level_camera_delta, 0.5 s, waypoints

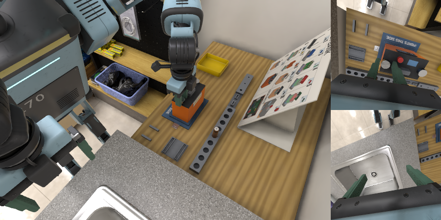R -210 364 124, 0 100 0, 65 0 76, 110. L 25 567 467, 0 100 0, 52 0 85, 33. Base. Camera 692, -5 80 59, 100 6 0

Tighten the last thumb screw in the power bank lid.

R500500500 L500500500500368500500
